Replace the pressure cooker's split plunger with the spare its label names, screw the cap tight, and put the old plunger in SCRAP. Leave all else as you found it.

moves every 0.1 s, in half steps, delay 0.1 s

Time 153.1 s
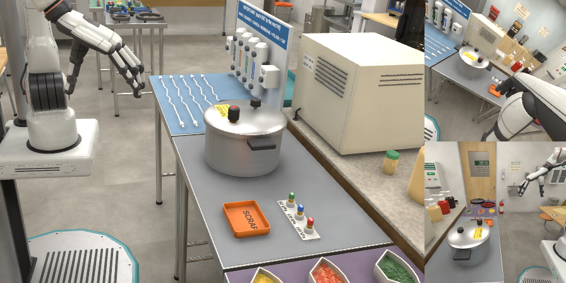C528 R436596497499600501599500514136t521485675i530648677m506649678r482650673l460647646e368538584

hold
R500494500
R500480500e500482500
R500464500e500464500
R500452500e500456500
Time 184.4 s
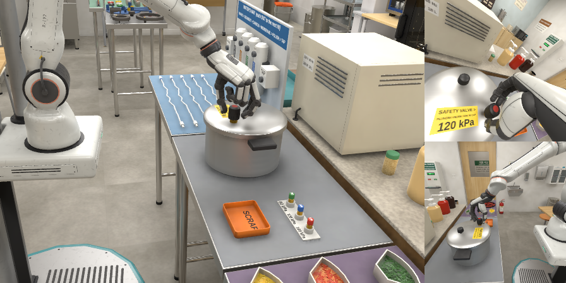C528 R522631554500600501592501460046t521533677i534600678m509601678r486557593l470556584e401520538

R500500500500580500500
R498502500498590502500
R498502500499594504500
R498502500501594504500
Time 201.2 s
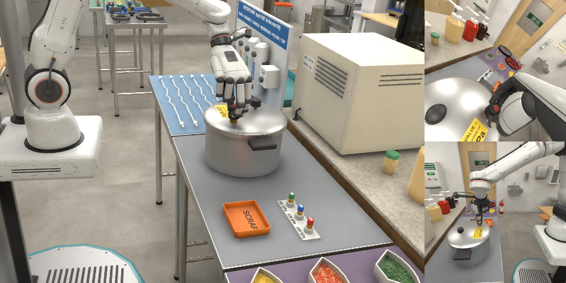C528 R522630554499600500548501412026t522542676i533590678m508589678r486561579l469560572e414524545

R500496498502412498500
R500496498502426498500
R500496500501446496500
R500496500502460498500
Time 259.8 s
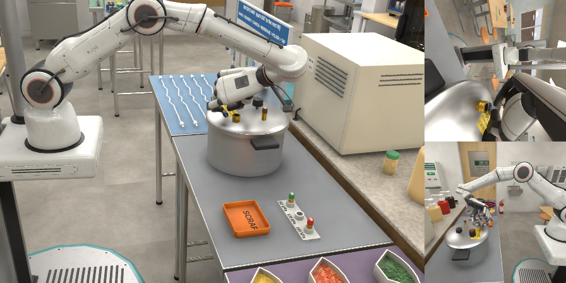C528 R514635565480570569404501472000t524550654i526581657m509563595r486559584l470558576e459555534

R496488501t500501501i500498500m499499511r500498510l500498508
Rt500504501i501496501r500498509
Rt500505500
Rt500505500i501495500m500501502
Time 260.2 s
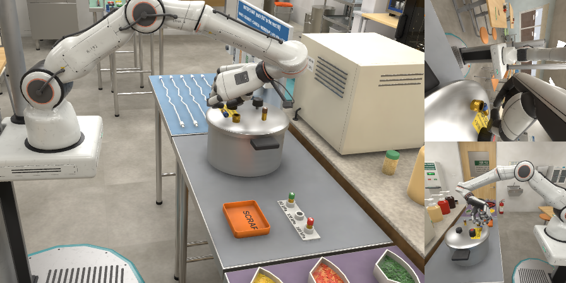C528 R514633566480570569404501472000t525553655i526578657m509561605r486557593l469555584e458554534

Rt500504500
Rt500504500l501500500
Rt500501499i500497499m500500499r500500499
Rt500501498i500496498m500500497r500500497l501500498
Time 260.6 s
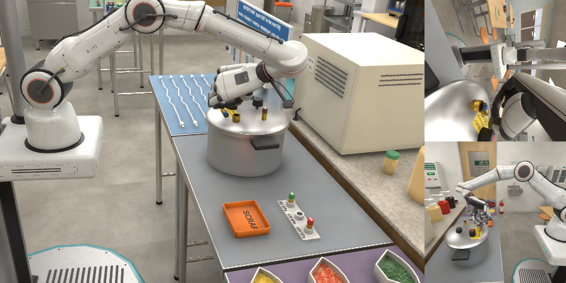C528 R514633566480570569404501472000t524557655i527575657m509562604r486557593l470555584e458554534

Rt500498499i500500499m500500498r500500498
R498500500t500491501i499509499m500501500r500501500l500500499
Rt500487501i498516500m500500502r500500502l500500502
R498500500t500487500i498515500m500500502
R500502500t500492500
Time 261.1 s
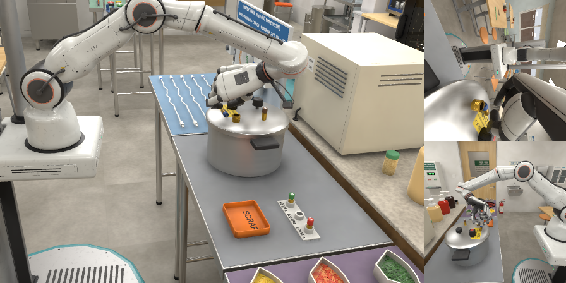C528 R514633566480570569404501472007t524546655i525586657m509562605r486557593l470555584e458555534

hold
R500504502498502500500t500499500
hold
R498504500
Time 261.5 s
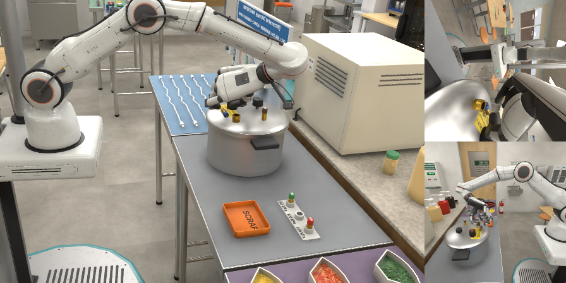C528 R515634566481570568404500473015t524541655i525592656m509562605r486557594l470555585e459555534

R498506500
R498508500498502502500
R498508500
R500510498
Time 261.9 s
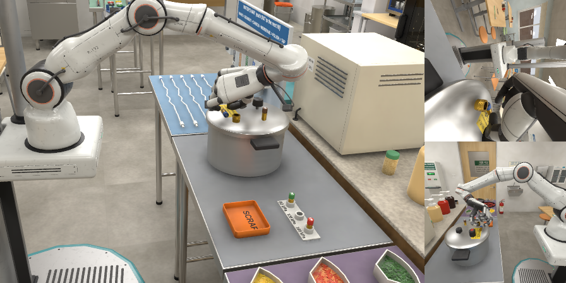C528 R515636566480571568404499473015t524541655i525592656m509562605r486557594l470555585e459556534

R498512498498502500500
R498512498
R498510500498502502500
R498508500498502502500
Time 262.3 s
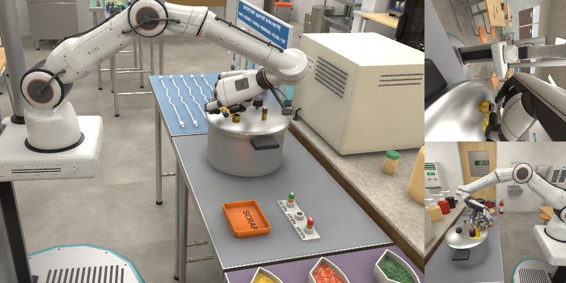C528 R515639566480571567403497475015t524541655i525592656m509562605r486557594l470555585e460557534

R498506500
R498504498
hold
hold
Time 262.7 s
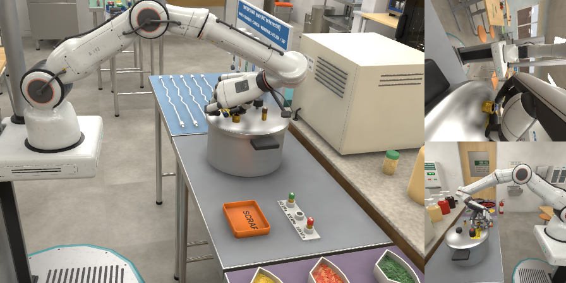C528 R515640566480572567403497475015t524541655i525592656m509562605r486557594l470555585e461558534

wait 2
R498500500498502502500t500505500i500496500
Rt500506500i500495500
R498500500498500502500i500495500
Ri501495500
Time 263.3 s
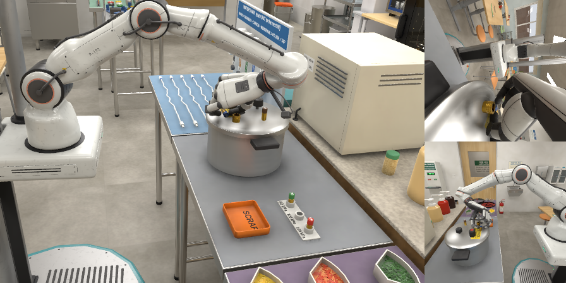C528 R515640566480572566403495476007t524546655i525588657m509562605r486557594l470555585e461558534

Rt501501500i501495500
Rt501502500i501495500
R498500498t501503500i500495500
Rt501500500i500495500
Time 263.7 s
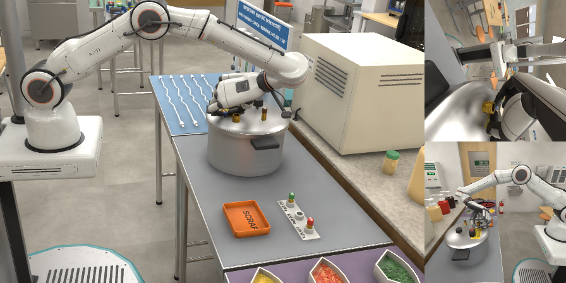C528 R515640566480572566403495476004t524548655i526583657m509562605r486557594l470555585e461559535

Rt501501499i500498499l500500499
Rt501503498i501497497m500500496r500501496l501501497
Rt501505498i501496497m500499495r500500496l501501496
Rm500500495r500500496l501501496
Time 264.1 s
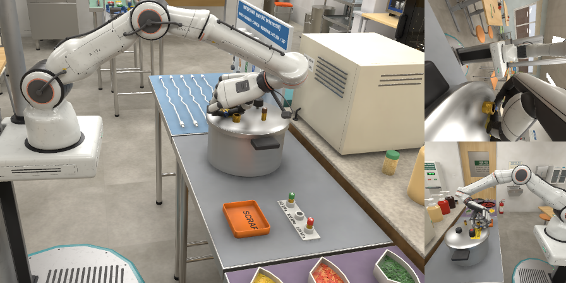C528 R515640566479572566403495476002t524548654i526581656m509562602r486557591l470556582e461559535

Rt501505499i500496499m500500495r500500496l501501496
Rm500500496r500500496
Rm500500496r500501496l500501497
Rt501505498i501495498m500500496r500501496l500501497
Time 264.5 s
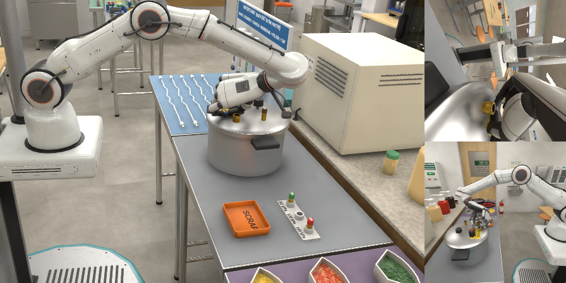C528 R515640566480572566403495476002t524548654i526581656m509562597r486557587l470557578e461559534

R498498500m500500496r500501496l500501497
Rm500500496r499501496l500501497
R498496500i501496498m500501496r499501497l500501497
R498494498t501503499i500498499m500502498r499502498l500500499
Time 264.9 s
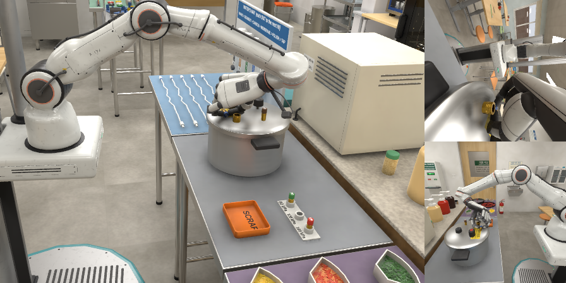C528 R515640566479572566403495476002t524548654i526581657m509562592r486558582l469559574e461559535

R498494498m500501502r500501501l501499501
R498492498m500500504r500500503l501499503
R498492500t500502499m500499504r500500503l501499503
R498492500m500500503r500500502
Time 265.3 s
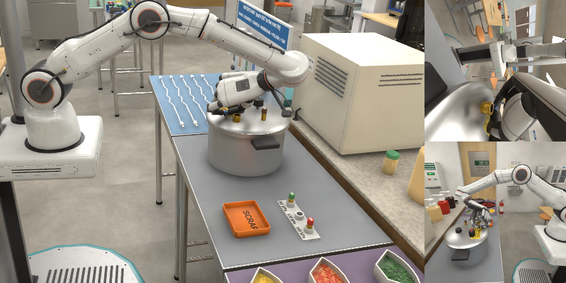C528 R515639566480572566403495476003t524548654i526581657m509563594r486559583l469558576e461558534

R496492501
R496492499
R498494498
hold
